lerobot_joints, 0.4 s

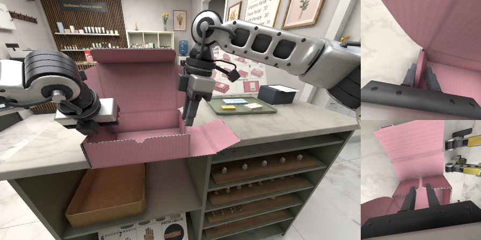R joints 114 33 -89 87 -66 95 -32, 459 -106 953, 3 18 -98, -100 0 -4, 26. L joints 105 39 -86 111 -108 86 -109, 503 120 916, 59 -3 -81, -4 -100 1, 26. Torso joints 217. Base. Head -12 27. Camera 129 -18 1121, 87 -18 -45, -20 -98 0
{"right_j1.pos": 114.1, "right_j2.pos": 32.9, "right_j3.pos": -88.8, "right_j4.pos": 87.5, "right_j5.pos": -65.8, "right_j6.pos": 94.8, "right_j7.pos": -32.3, "right_grip.pos": 24, "left_j1.pos": 105.4, "left_j2.pos": 38.9, "left_j3.pos": -85.8, "left_j4.pos": 111.4, "left_j5.pos": -107.8, "left_j6.pos": 86.1, "left_j7.pos": -109.1, "left_grip.pos": 23, "t1.pos": 217.2, "forward.pos": 0.0, "left.pos": 0.0, "turn_left.pos": 0.0, "pan.pos": -11.6, "tilt.pos": 26.8}

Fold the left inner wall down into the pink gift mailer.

{"right_j1.pos": 114.7, "right_j2.pos": 44.4, "right_j3.pos": -84.8, "right_j4.pos": 96.8, "right_j5.pos": -73.2, "right_j6.pos": 94.8, "right_j7.pos": -62.8, "right_grip.pos": 7, "left_j1.pos": 105.1, "left_j2.pos": 39.2, "left_j3.pos": -86.3, "left_j4.pos": 111.8, "left_j5.pos": -108.5, "left_j6.pos": 85.9, "left_j7.pos": -109.2, "left_grip.pos": 23, "t1.pos": 218.2, "forward.pos": 0.0, "left.pos": 0.0, "turn_left.pos": 0.0, "pan.pos": -11.6, "tilt.pos": 26.8}
